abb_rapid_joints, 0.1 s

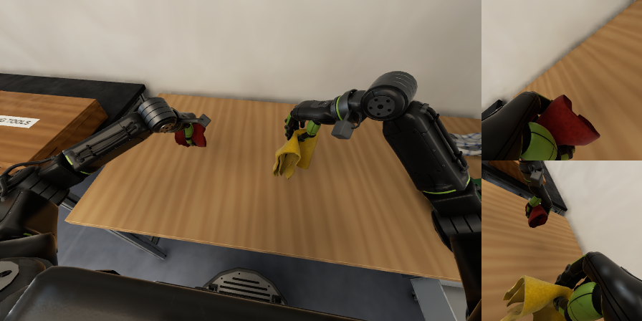R joints 56 36 -39 113 68 -81 3, 478 -84 1033, 9 10 -99, 57 81 13, 5, tips 13 39 123, 22 58 125, 4 60 125, -13 56 123, -28 55 109. L joints 49 51 -50 112 37 -79 53, 526 245 935, 6 1 -100, -100 -7 -6, 26, tips 15 -28 124, 21 -69 125, 4 -69 125, -13 -64 122, -28 -66 109. Torso joints 428. Base. Head 9 52. Camera 98 12 1390, 61 9 -78, 15 -99 0
T_ROB_R: MoveAbsJ [55.6,35.7,-38.9,112.8,68.1,-80.7,2.7], vmax, fine, tool0;
T_ROB_R: g_MoveTo 5.0;
T_ROB_R: Set_thumb [12.5,39.3,122.8];
T_ROB_R: Set_index [22.2,58.3,125.4];
T_ROB_R: Set_middle [3.9,60.3,125.4];
T_ROB_R: Set_ring [-12.8,56.4,122.9];
T_ROB_R: Set_little [-27.7,55.5,109.0];
T_ROB_L: MoveAbsJ [49.5,51.3,-50.0,112.4,37.3,-79.5,52.5], vmax, fine, tool0;
T_ROB_L: g_MoveTo 26.1;
T_ROB_L: Set_thumb [15.4,-27.9,124.3];
T_ROB_L: Set_index [21.2,-69.0,125.5];
T_ROB_L: Set_middle [4.0,-69.1,125.4];
T_ROB_L: Set_ring [-12.6,-63.8,121.8];
T_ROB_L: Set_little [-28.0,-66.0,109.4];
Set_torso [427.7];
Set_base [0.0,0.0,0.0];
Set_head [8.5,51.5];

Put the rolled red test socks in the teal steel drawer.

T_ROB_R: MoveAbsJ [54.8,36.8,-38.2,114.8,64.4,-80.5,8.6], vmax, fine, tool0;
T_ROB_R: g_MoveTo 0.0;
T_ROB_R: Set_thumb [18.4,65.1,110.8];
T_ROB_R: Set_index [20.3,41.9,118.5];
T_ROB_R: Set_middle [4.0,51.6,121.8];
T_ROB_R: Set_ring [-12.1,54.1,122.1];
T_ROB_R: Set_little [-27.6,55.7,109.0];
T_ROB_L: MoveAbsJ [49.7,51.8,-50.5,114.2,37.6,-79.3,52.7], vmax, fine, tool0;
T_ROB_L: g_MoveTo 25.3;
T_ROB_L: Set_thumb [15.4,-28.8,124.2];
T_ROB_L: Set_index [21.2,-68.7,125.8];
T_ROB_L: Set_middle [4.0,-69.0,125.4];
T_ROB_L: Set_ring [-12.6,-63.5,121.8];
T_ROB_L: Set_little [-27.9,-66.6,109.4];
Set_base [-0.1,-0.1,0.0];
